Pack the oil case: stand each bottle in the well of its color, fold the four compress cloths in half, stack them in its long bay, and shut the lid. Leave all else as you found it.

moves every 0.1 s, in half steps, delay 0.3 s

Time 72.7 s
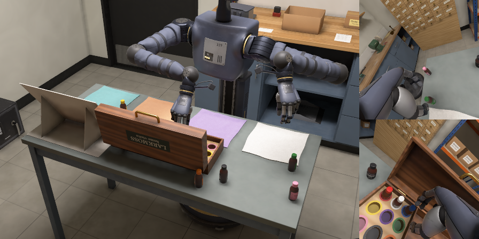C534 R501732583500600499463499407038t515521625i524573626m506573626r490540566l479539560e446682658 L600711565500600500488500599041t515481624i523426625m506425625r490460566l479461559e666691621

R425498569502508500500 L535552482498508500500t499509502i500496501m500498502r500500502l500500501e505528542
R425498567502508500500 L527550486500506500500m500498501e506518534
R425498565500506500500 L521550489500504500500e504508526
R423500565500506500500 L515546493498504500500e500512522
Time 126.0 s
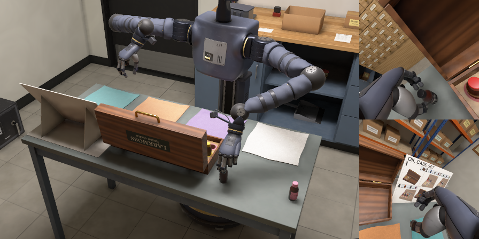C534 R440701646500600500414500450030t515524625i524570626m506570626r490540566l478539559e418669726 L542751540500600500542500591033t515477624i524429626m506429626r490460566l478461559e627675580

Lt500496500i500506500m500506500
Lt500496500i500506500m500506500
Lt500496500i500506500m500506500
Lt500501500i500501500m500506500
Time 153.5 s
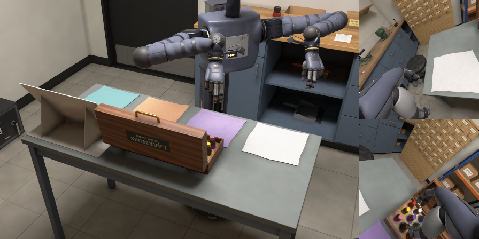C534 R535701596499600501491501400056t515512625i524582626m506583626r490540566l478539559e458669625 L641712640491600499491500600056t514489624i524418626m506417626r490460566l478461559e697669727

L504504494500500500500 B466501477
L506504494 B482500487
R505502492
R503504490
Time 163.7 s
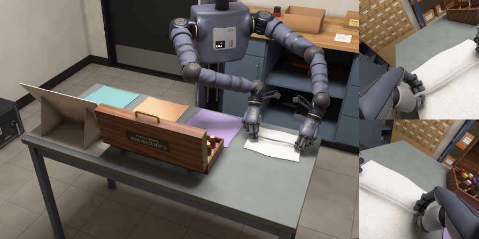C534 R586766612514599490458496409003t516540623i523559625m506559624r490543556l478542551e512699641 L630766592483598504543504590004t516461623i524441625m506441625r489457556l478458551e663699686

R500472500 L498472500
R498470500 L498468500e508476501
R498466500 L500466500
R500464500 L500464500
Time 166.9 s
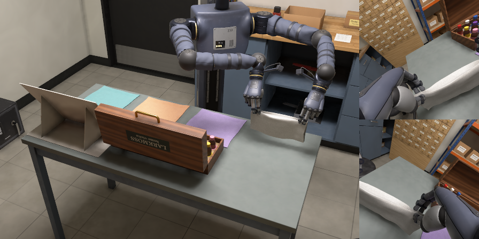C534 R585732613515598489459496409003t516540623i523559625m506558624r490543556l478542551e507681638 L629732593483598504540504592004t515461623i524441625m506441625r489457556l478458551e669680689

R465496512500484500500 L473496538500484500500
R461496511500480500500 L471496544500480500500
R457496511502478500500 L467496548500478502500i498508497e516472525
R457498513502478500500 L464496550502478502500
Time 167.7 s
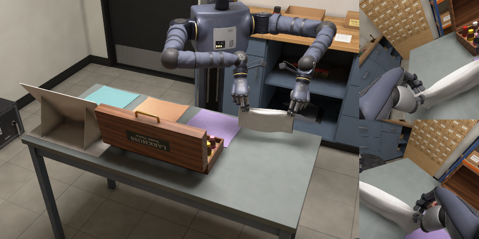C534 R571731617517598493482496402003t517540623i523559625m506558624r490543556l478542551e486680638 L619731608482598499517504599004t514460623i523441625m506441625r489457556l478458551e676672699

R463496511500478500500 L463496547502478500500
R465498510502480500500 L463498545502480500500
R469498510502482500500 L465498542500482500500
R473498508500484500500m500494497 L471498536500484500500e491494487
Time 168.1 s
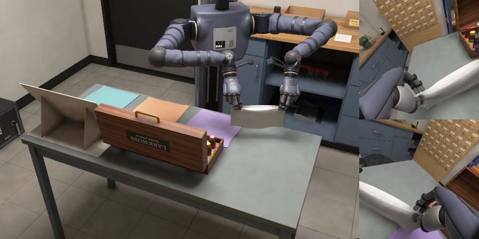C534 R562730619518598496499496400003t517540623i523559625m506558624r490543556l478542551e473679642 L611730619483598496500504600004t513460623i523441625m506441625r489457556l478458551e678671701

R479498509500486500500 L476498530500486500500e491490487
R484498505500488500500 L480498525500488500500
R486498503500492500500 L483500519502492500500t504486495
R490498503500494500500 L489500513502494500500
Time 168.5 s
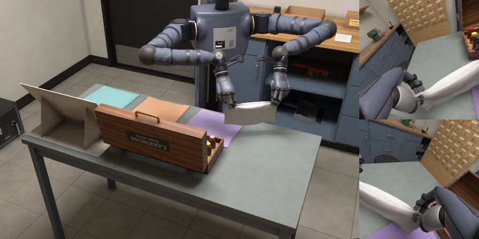C534 R555730621518598499513496401003t518540623i523559625m506557624r490543556l478542551e462678646 L604730628483598494486504599004t513460622i523442625m506441625r489457556l478458551e676671699

L493500510
R498500502500498500500 L496498504500498500500
hold
L500500500
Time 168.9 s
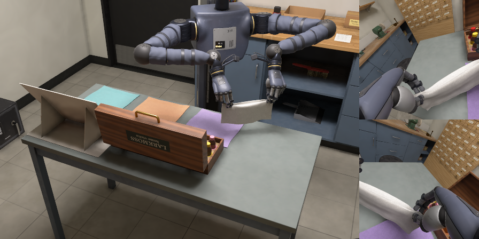C534 R552729622518598500520496402003t518540623i523559625m507557624r490543556l478542551e457678648 L600729632484598493479503598004t512460623i523442624m506441625r489457556l478458551e675670696

hold
hold
B500500498
B500500490
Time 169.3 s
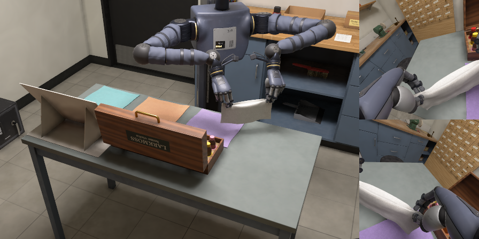C534 R552729623518598500520496402003t518540623i523559625m507557624r490543556l478542551e457678649 L600729633484598493479503598004t512460623i523442624m506441625r489457556l478458551e674670696

B500500478
L496500500 B500500465
R496500500 B500500454
R496500500 B500500445
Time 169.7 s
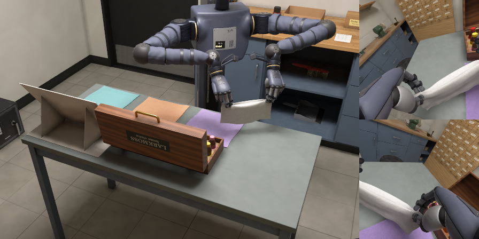C534 R551729623518598500519496402003t518540623i523559625m507557624r490543556l478542551e456678650 L599729632484598493480503598004t512460623i523442624m506441625r489457556l478458551e674670695

L498498500 B500500437
Lt504485494 B500500430
R498500502 B500500425
L498500500 B499500423
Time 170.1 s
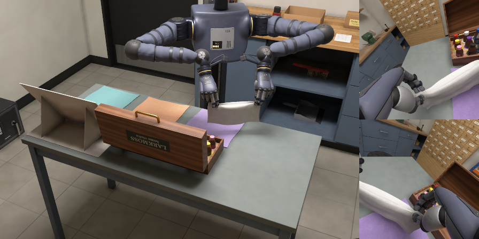C534 R534729623518598497507496400003t518540623i523559625m507557624r490543556l478542551e443678662 L583729627483598495492503600004t513460623i523442624m506441625r489457556l478458551e666670679

B499500422
R500498502 B500500423
Rm499493497 B500500427
Li499508497 B500500432
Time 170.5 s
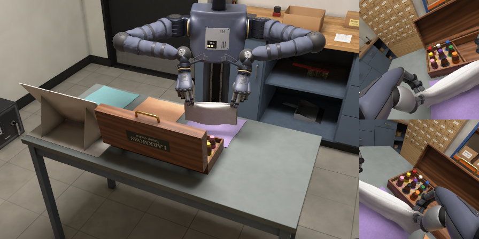C534 R507730630517598494485496401003t517540623i523559625m507558624r490543556l478542551e427678688 L555729622482598499514503599004t514460623i523442624m506441625r489457556l478458551e647670655

B499500439
B499500448
R502498500 B500500458
L504498500 B500500469
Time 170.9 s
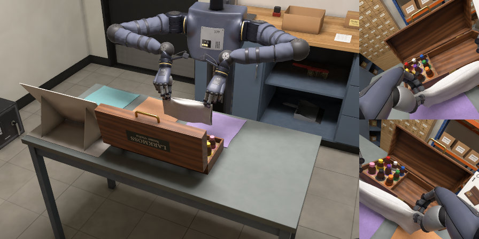C534 R481729642515598490463496407003t516541623i523559625m506558624r490543556l478542551e416678716 L527729624483598503536503593004t515461623i523442624m506441625r489457556l478458551e624670636

R502500496 B500500481
L504500498
R504500498
hold
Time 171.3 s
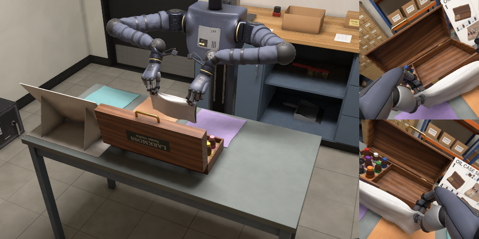C534 R468729652514598488451496413003t515541622i523559625m506558624r490543556l478542551e413678734 L510729628483598505548503588004t516461623i523442624m506441625r489457556l478458551e608670627

hold
hold
hold
hold
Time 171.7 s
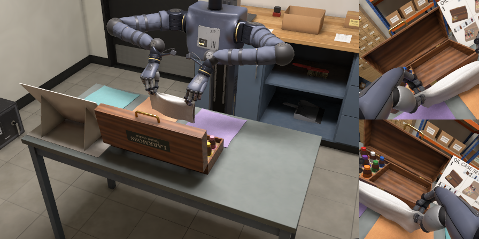C534 R467729653513598488450496413003t515541622i523559625m506558624r490543556l478542551e413678735 L509729629483598506549503587004t516461623i523442624m506442625r489457556l478458551e607670626

hold
hold
hold
hold
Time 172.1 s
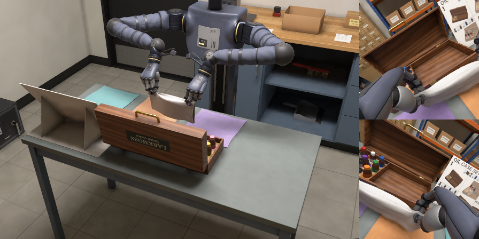C534 R467729653513598488450496413003t515541622i523559625m506558624r490543556l478542551e413678735 L509729629483598506549503587004t516461623i523442624m506442625r489457556l478458551e607670626

hold
hold
R498500498 L498500500
R496500498500498500500 L496502498
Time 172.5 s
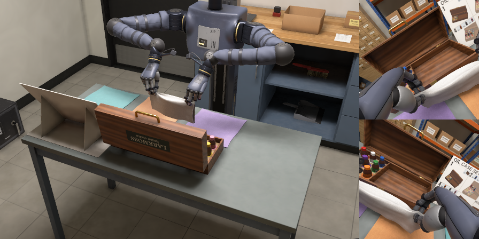C534 R467729653513598488450496413003t515541622i523559625m506558624r490543556l478542551e413678735 L509729629483598506549503587004t516461623i523442624m506442625r489457556l478458551e607670626

R492502495 L494502496
R489504491500498500500 L492504493
R485506489500498500500 L488506493500498500500
R481508487500496500500 L485506491500496500500
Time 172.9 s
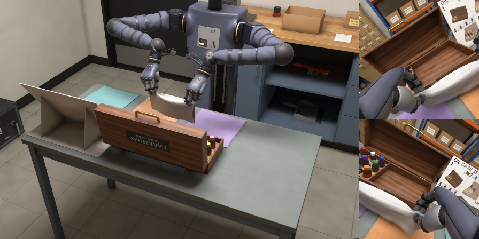C534 R467729652513598488451496413003t515541622i523559625m506558624r490543556l478542551e413678736 L509729628483598506549503587004t516461623i523442624m506442625r489457556l478458551e607670626

R477508482500496500500 L481508489500496500500
R475508480500496500500 L477510488500496500500
R473510478500496500500 L477510484500496500500
R474510476500496500500 L477510482500496500500
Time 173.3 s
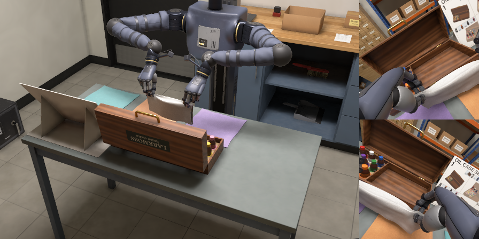C534 R464731650514598489453496412003t515541622i523559625m506558624r490543556l478542551e413679737 L507731627483598505548503588004t516461623i523442624m506441625r489457556l478458551e604671626

R474510474 L477510480500496500500
R476510474500498500500 L477512478500496500500
R478512474500496500500 L480512476
R478512472 L482512477500498500500e482500499
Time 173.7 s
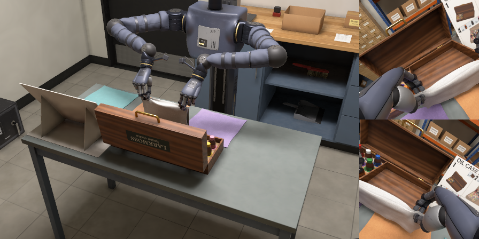C534 R458733645514598489455497411003t515541623i523559625m506558624r490543556l478542551e413680737 L502733623483598505545503589004t516461623i523442624m506441625r489457556l478458551e599672625

R480512471 L482512475
R482512471502500498500 L482512473500498500500
R484512471 L484512471
R484512471 L486512471502500500500
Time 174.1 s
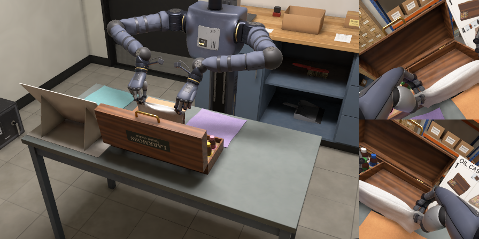C534 R453735639514598490457497410003t515541623i523559625m506558624r490543556l478542551e413681735 L497736619483598505543502590004t515461623i523442624m506441625r489457556l478458551e595674624

R486512471500500500500 L486512471
R486512471 L486512471
R486512471502500500500 L486512471
R486514471 L486514471500500500500
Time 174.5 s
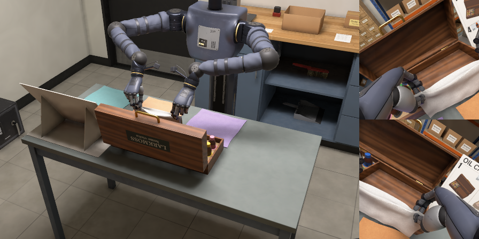C534 R449738633515598491457499410003t515541623i523559625m506558624r490543556l478542551e415682731 L493738612484598506543501590004t515461623i523442624m506441625r489457556l478458551e591675624

R488516471 L488516471e480502501
R488518473e509504481 L488518473502500500500e484502499
R486520475500500500500 L488518473
R488520475 L490520475
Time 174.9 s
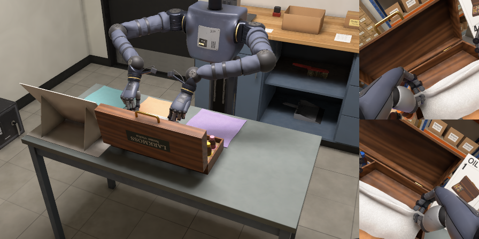C534 R446741627515599493458500409003t515541623i523559625m506558624r490543556l478542551e417683727 L490741606484598507543501590004t515461623i523442624m506441625r489457556l478458551e588677624

R490524475 L490524475
R490522475 L490524477
R488524477 L488524477
R488522477 L490522477
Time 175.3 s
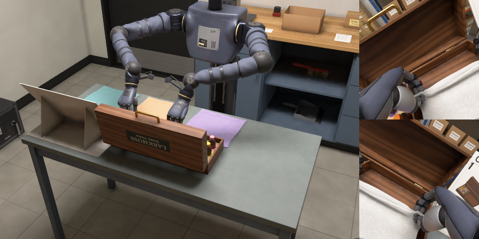C534 R443746621516599493458500409003t515541623i523559625m506558624r490543556l478542551e419685722 L488745600484598508543500590004t515461623i523442624m506442625r489457556l478458551e585679624

R488522477 L490522477
R492522477 L490522477
R491522479 L490522477
R489520479 L491522479
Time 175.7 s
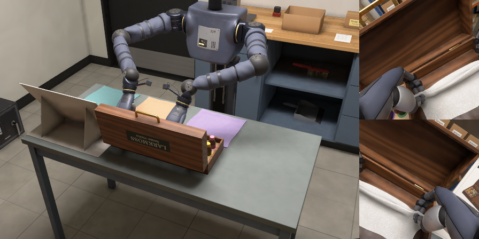C534 R441751616516599493458500409003t515541623i523559625m506558624r490543556l478542551e422688718 L485751595484598508543500590004t515461623i523442624m506442625r489457556l478458551e582682624

R489518481 L491518483
R493516485 L493514485
R495514488 L495514488
R495510488 L495512488
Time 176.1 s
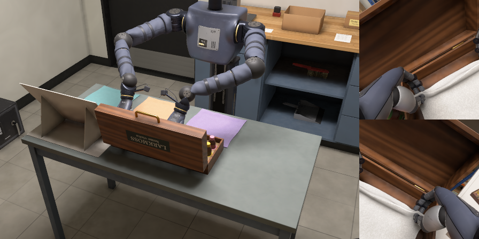C534 R439755611516599493458500409003t515541623i523559625m506558624r490543556l478542551e425691714 L483756590484598508543500590004t515461623i523442624m506442625r489457556l478458551e578686625

R495508490 L495508490
R497508492 L497506492
R498506496 L498506496
R496504498 L498504498
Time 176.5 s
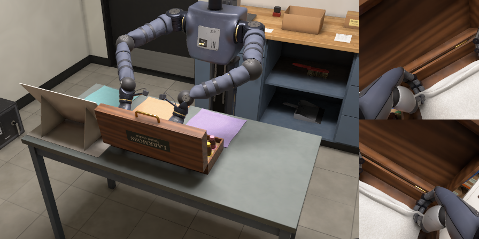C534 R437759608516599493458500409003t515541623i523559625m506558624r490543556l478542551e428693711 L481759587484598508543500590004t515461623i523442624m506442625r489457556l478458551e575688626

L498502498
hold
hold
R500502500 L500500500500500498500t502485494
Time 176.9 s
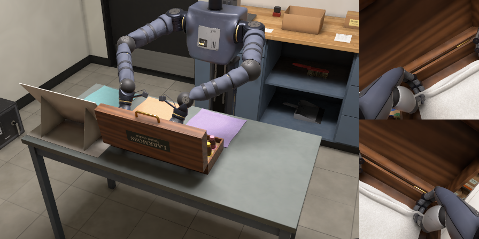C534 R437760606515599493458500409003t515541623i523559625m506558624r490543556l478542551e429693710 L481760586484598507543500590004t515461623i523442624m506442625r489457556l478458551e574689626

Rt501507497i500497498m500498498r500499502l500499501 Lt501492497i500503499m500504498r500500502l500501501
Rt500493500i500505500m500506500r500498506l500499503 Lt500506500i500495500m501495500r500501504l501501503
Rt500484502i500511501m500511501r500498505l501497506 Lt500515502i501489501m501489501r500501506l501503506
Rt500482502i500511501m500511501r500498507l501498507 Lt499516502i500488501m500488501l501502507
Rr500499505l501499506
